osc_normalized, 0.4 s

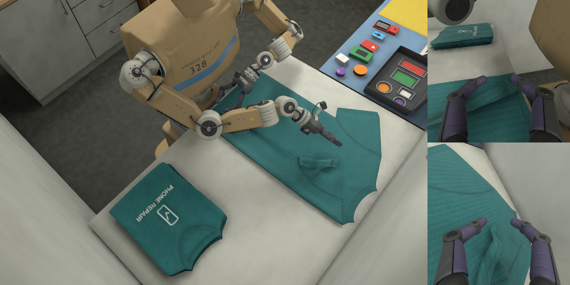R 629 84 99, 79 31 -53, 61 -52 60, 42, tips 0 -30 146, 0 29 146. L 206 -51 88, -16 -89 -42, -98 18 0, 42, tips 0 30 146, 0 -29 147. Base. Camera 746 -611 1163, -37 33 -87, 74 66 -6

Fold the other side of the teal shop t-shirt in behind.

[-0.033, -0.037, 0.004, 0.012, -0.004, 0.022, 0.33, 0.000, 0.000, 0.000, 0.000, 0.000, 0.000, 0.003, -0.069, -0.029, 0.104, -0.020, -0.001, 0.33, 0.000, 0.000, 0.000, 0.000, 0.000, 0.000, 0.000, 0.000, 0.000]
